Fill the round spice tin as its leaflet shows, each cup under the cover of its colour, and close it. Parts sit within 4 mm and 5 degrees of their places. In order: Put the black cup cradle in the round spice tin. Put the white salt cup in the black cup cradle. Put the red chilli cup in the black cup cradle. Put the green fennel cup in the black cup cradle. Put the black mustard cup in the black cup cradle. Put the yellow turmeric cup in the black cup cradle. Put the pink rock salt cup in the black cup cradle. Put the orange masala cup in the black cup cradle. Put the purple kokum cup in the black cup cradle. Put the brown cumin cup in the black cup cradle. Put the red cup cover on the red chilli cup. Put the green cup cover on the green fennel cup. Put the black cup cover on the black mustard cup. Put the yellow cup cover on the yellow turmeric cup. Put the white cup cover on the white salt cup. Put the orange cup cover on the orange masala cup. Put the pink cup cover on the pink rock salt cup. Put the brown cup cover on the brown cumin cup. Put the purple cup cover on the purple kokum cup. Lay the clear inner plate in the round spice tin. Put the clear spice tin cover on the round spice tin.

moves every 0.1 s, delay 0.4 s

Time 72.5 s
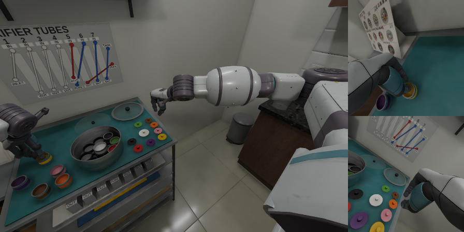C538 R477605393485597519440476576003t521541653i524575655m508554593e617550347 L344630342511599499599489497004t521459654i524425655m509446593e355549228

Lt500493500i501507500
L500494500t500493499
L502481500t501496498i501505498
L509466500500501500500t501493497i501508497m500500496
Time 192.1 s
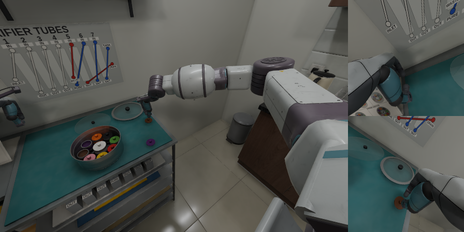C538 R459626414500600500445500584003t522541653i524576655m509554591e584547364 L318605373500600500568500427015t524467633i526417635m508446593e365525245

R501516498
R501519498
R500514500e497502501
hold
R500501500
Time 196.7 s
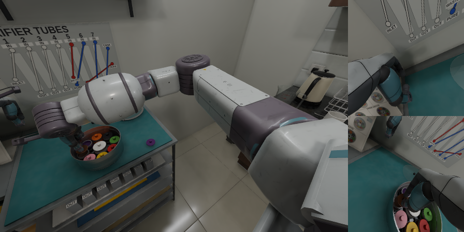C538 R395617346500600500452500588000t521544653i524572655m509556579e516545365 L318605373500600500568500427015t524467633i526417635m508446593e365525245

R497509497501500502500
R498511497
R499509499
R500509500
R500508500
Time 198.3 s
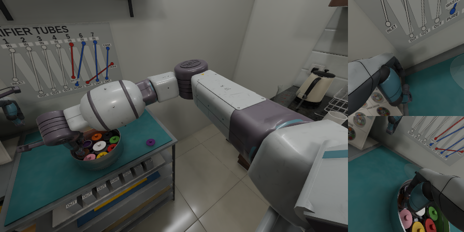C538 R395623345498600501453498588001t521543653i524573655m509556579e515549364 L318605373500600500568500427015t524467633i526417635m508446593e365525245

Rm500500502
Rm500499509
Rt500499500m500499506
Ri500500499m500499509
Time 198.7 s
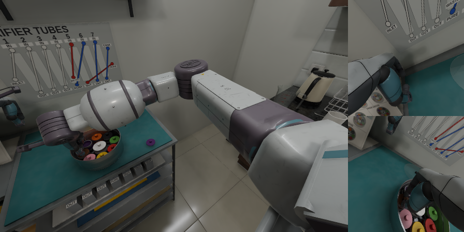C538 R395623345498600501453498588003t521541653i524575656m509556579e515549364 L318605373500600500568500427015t524467633i526417635m508446593e365525245

Rm500500507
R500494500e499493500
R500483500e501488501
R508476502500501500500e508485503
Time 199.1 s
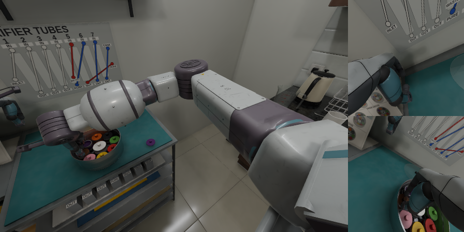C538 R395623345498600501453498588010t521537653i523579656m509555584e515549364 L318605373500600500568500427015t524467633i526417635m508446593e365525245

R522478507500504500500e520488506
R536482512500507500500m500500501e531490508
R546488515500508499500e539493509
R551493517500508499500e543495508
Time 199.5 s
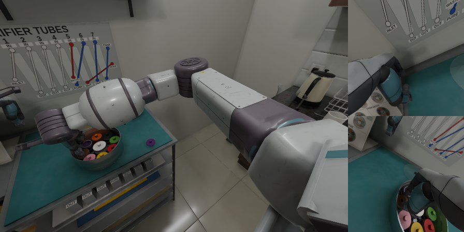C539 R395620345498600501453498588009t521537653i523579655m509554592e515547364 L318605373500600500568500427015t524467633i526417635m508446593e365525245

R552496517499508499500e547497507
R552498517499508499500t501501500e548498505
R552499517499508499500t501505499i501497499m500500498e548498503
R552501517500508499500t500501500i500500501m499500500e548500501
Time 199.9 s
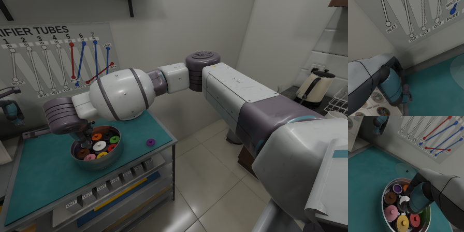C538 R407612349498600502460498591009t521537653i523579655m509554593e526543367 L318605373500600500568500427015t524467633i526417635m508446593e365525245

R552501517500509499500t500502500i500499500e547500499
R552504517499509499500t500504499i500496499m500500498e548499497
R552506517499508499500t500499500i500499500m500500501
R551510516500508499500m500500501
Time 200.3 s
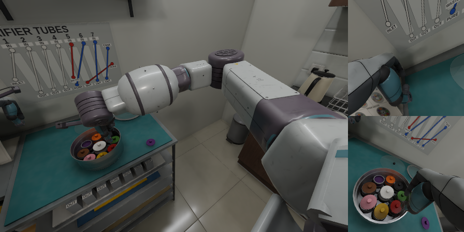C538 R429611356498600501470499595008t521538653i523578654m509554593e546542369 L318605373500600500568500427015t524467633i526417635m508446593e365525245

R549516515500508499500
R540522513499508499500e533507492
R527527510499506499500e519508494
R513525505500504499500e506507498
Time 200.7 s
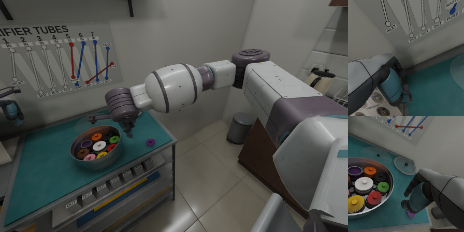C538 R450612362499600500482499598003t522541653i524576654m508554591e567542368 L318605373500600500568500427015t524467633i526417635m508446593e365525245

R504519501
R500510500
R500504500
hold
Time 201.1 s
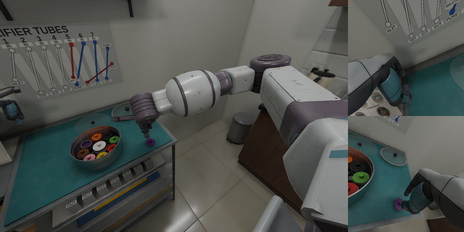C538 R466619367499600500492500600007t521539653i524578655m508554593e581545364 L318605373500600500568500427015t524467633i526417635m508446593e364525245

hold
hold
R499500500
hold
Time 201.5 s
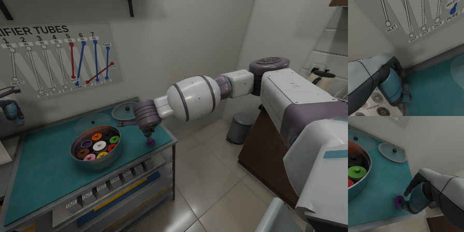C538 R468626368500600500494500600007t521539653i524578655m508554593e582547364 L318605373500600500568500427015t524467633i526417635m508446593e365525245

hold
hold
R499508501
R499516501
